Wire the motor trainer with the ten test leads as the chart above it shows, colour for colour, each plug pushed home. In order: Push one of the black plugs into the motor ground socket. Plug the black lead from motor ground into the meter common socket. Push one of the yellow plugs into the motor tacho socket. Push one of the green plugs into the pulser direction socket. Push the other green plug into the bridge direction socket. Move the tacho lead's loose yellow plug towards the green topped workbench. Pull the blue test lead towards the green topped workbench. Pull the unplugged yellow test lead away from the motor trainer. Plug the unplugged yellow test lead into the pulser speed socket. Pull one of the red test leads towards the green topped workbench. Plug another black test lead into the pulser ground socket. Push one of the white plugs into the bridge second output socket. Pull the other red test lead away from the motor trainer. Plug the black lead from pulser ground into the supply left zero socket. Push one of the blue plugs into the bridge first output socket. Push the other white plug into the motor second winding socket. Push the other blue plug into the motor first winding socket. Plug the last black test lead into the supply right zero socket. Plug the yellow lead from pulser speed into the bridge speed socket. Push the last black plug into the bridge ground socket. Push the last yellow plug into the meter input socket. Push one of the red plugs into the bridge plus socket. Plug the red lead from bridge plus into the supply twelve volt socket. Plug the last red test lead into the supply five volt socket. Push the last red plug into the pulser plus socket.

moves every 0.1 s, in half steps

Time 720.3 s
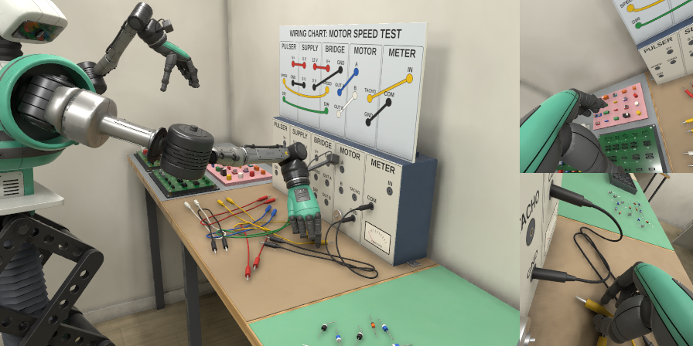C519 R533626493520598501503500400007t515530624i516562626m506543574r490540566l478539559e461561463 L438542583500600500430500428096t515512623i521394624m504394625r487393622l472396602e361540605

R499504502
hold
R499504502500500500500i499501500
hold
Rt500505500i500494500
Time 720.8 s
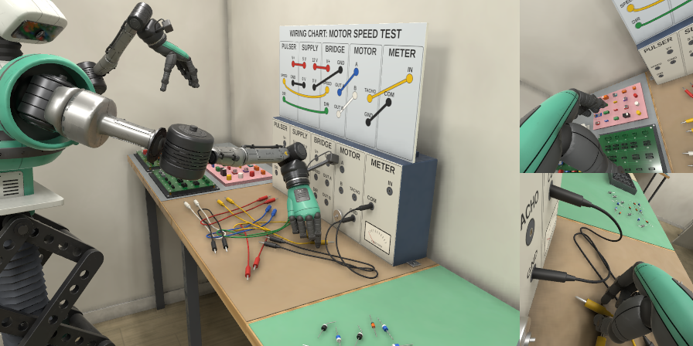C519 R533626493520598501503500400007t515531624i515563626m506543574r490540566l478539559e461561463 L438542583500600500430500428096t515512623i521394624m504394625r487393622l472396602e361540605

hold
R499502502i501493500
Rt500505500i501491499
Ri501491499
Rt500502499i501493498
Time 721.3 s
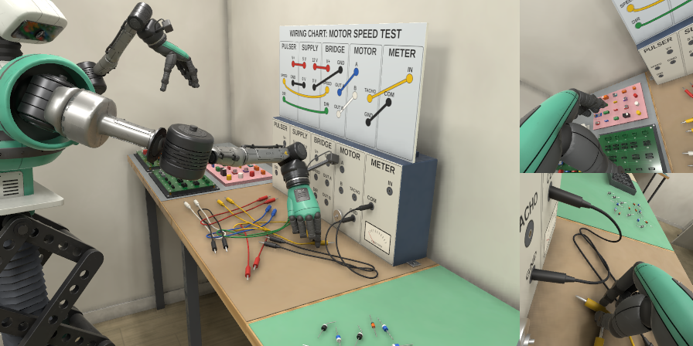C519 R533626492520598501503500400000t515536625i516558627m506543574r490540566l478539559e461561463 L438542583500600500430500428096t515512623i521394624m504394625r487393622l472396602e361540605

R499504502t501506497i502489496m500500498r500500498l501500498
Rt501508497i502490496m501500497r500500497
Rt501510497i501493497l501501497
Rt501510497i501495497m500500497r500500497
Rm500500497r500500497l500500498
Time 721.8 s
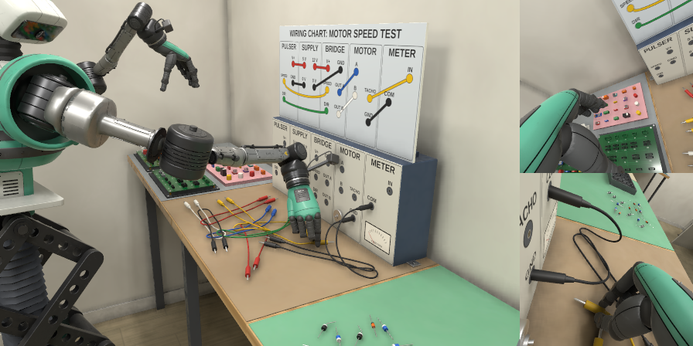C519 R533626492520598501503500400001t515534624i516555627m507543571r491540563l479540556e461561462 L438542583500600500430500428096t515512623i521394624m504394625r487393622l472396602e361540605

Rm500500497l500500498
Ri501492497m500500497r500500497l500500498
hold
Ri501491497m500500497r499501498l500501498
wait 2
Rt501509498i501490497m500501498r500501498l500501498
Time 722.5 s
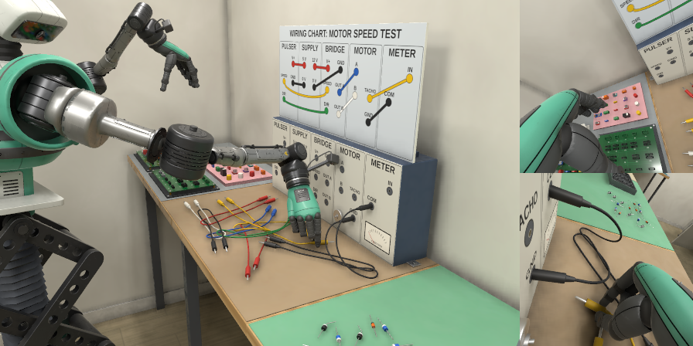C519 R533626492520598501503500400000t515535624i516557626m507544565r490541558l478541553e461561463 L438542583500600500430500428096t515512623i521394624m504394625r487393622l472396602e361540605

R498500503
R498498503i502490497m500501498
Rt501509497r500501499
R500494500
R500490500t501505498i501494498m500500501r500501500l500500501
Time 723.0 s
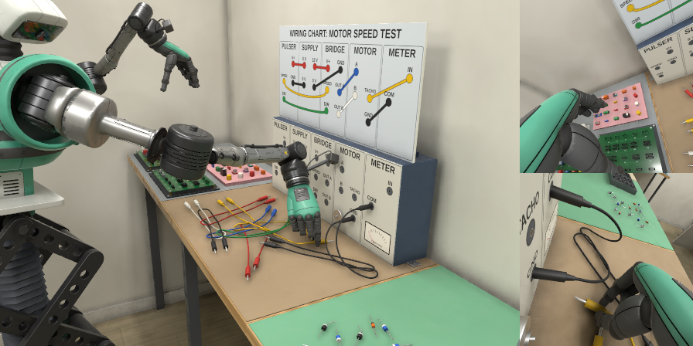C519 R533626493520598501504500400000t515536624i516557626m507545563r490542556l478542551e461561462 L438542583500600500430500428096t515512623i521394624m504394625r487393622l472396602e361540605

R500486500t501504499i500495498m500499502r500500502l501499502
R500480500m500499503r500500503
R500470496503498499500m500499503r500499503l501499502
R500460493506494501500
R503456490513488501500e500470453
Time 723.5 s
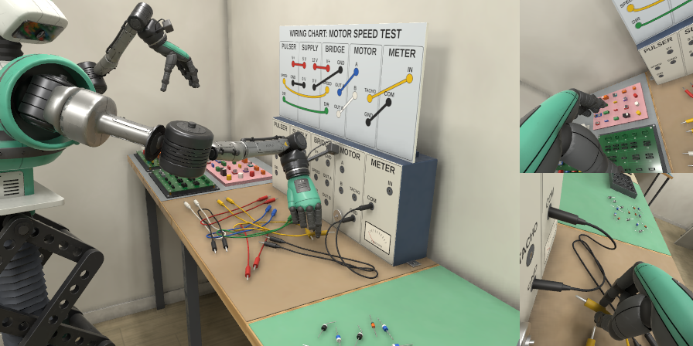C519 R533619492519598504506503400001t515534624i516557626m507544567r490541560l479541554e462559459 L438542583500600500430500428096t515512623i521394624m504394625r487393622l472396602e361540605

R509452489522480502500
R512452488526474504500
R512452488527472505500
R512452488529474506500m500500501l500500501
R512452488526476506500t501506498
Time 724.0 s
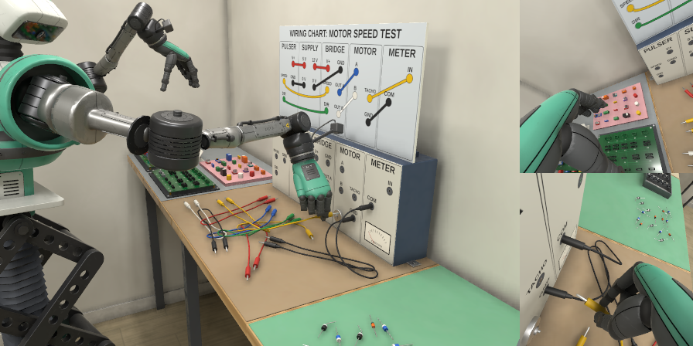C519 R535608491514595528525524406001t516534624i516557626m507544567r490541560l479541554e459551444 L438542583500600500430500428096t515512623i521394624m504394625r487393622l472396602e361540605

R512454491520480505500t501507498
R511460493514486504500t501506498
R508474495508492502500t500505499
Ri501495499
Rr500500501
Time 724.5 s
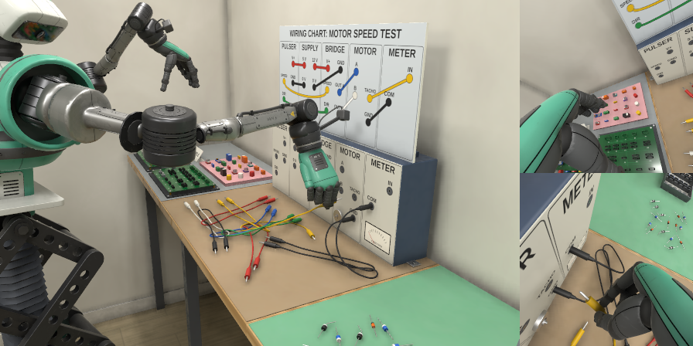C519 R537600490507592540535535413000t516535624i516557626m507544568r490541560l478541555e458547440 L438542583500600500430500428096t515512623i521394624m504394625r487393622l472396602e361540605

hold
hold
hold
R487510487492510498500
R476522474486520496500
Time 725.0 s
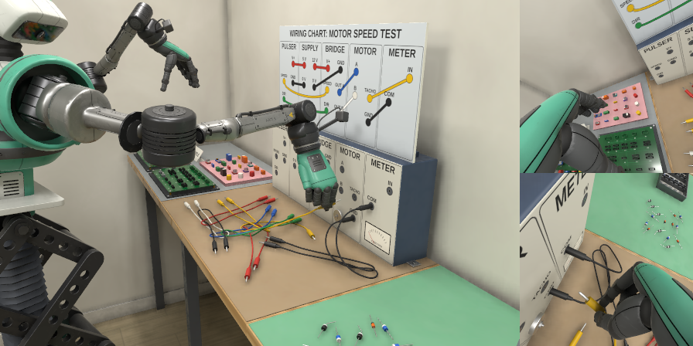C519 R536601488510593536531532410000t516535624i516557626m507544568r490541561l478541555e458547440 L438542583500600500430500428096t515512623i521394624m504394625r487393622l472396602e361540605

R468530467481526496500
R467530466480528495500
R467532466480530495500
R468534464480528498500
R469536465482526503500
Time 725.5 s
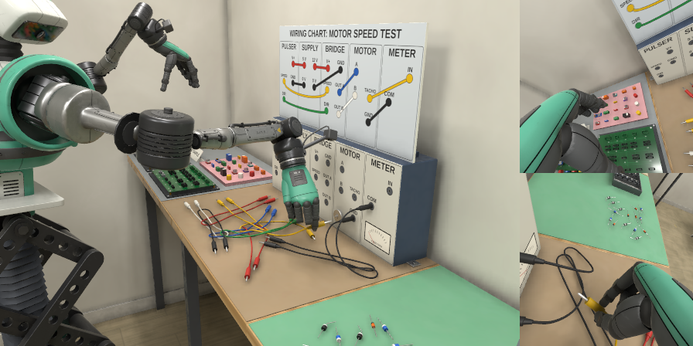C519 R528610478520597517508515402000t516535624i516557626m507544568r490541561l478541555e457549437 L438542583500600500430500428096t515512623i521394624m504394625r487393622l472396602e361540605

R471536466484526507500
R472536469485526510500
R472536469487524511500
R474536470488522512500
R477534472489520510500
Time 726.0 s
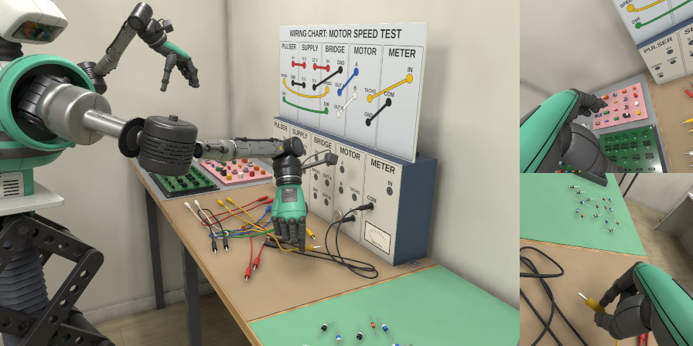C519 R521619470513599501486503401000t516535624i516557626m507544568r490541561l478541555e457552440 L438542583500600500430500428096t515512623i521394624m504394625r487393622l472396602e361540605

R485530482491514507500
R493526491
R498524496
R498522499
hold
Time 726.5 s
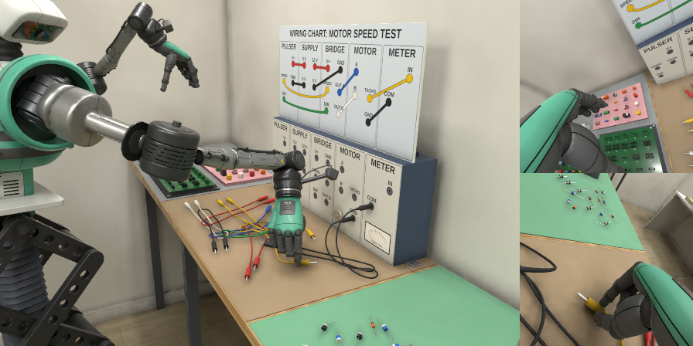C519 R519626468511599498482500402000t516535624i516557626m507544568r490541561l478541555e457555442 L438542583500600500430500428096t515512623i521394624m504394625r487393622l472396602e361540605

R500504500
hold
hold
Ri500496499
Rt500502499i500498499
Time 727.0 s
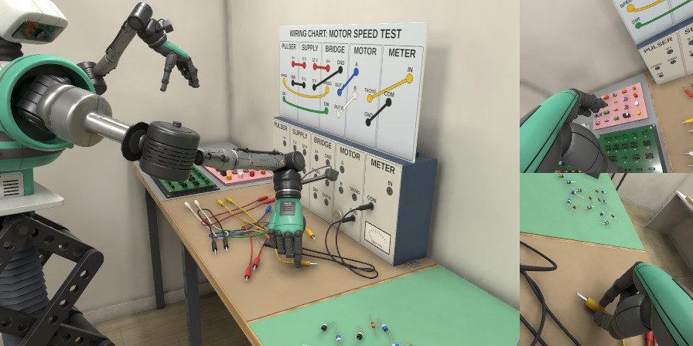C519 R519626468511599498482500402000t516535624i516557626m507544568r490541561l478541555e457555442 L438542583500600500430500428096t515512623i521394624m504394625r487393622l472396602e361540605

Rt500499500i500501500
hold
Rt500498500i500502500
Rt500497500i500503500
Rt500495500i500505500
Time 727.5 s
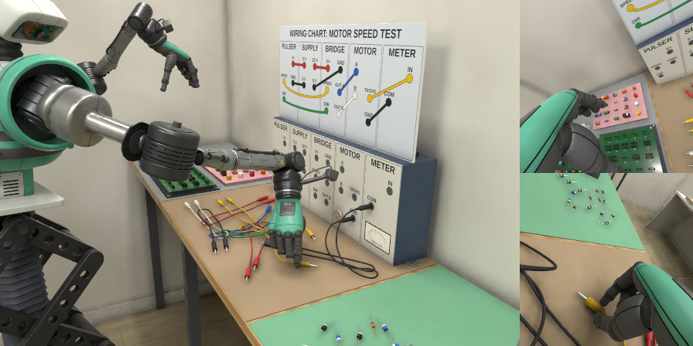C519 R519626468511599498482500402004t516533624i516559626m507544568r490541561l478541555e457555442 L438542583500600500430500428096t515512623i521394624m504394625r487393622l472396602e361540605

Ri499505500m500500502r500500502l500500502
Rt499499500i499503500m500499503r500499503
Rm500499504r500498503
Rr500499503l500500502
R500498500t500501500m500500502
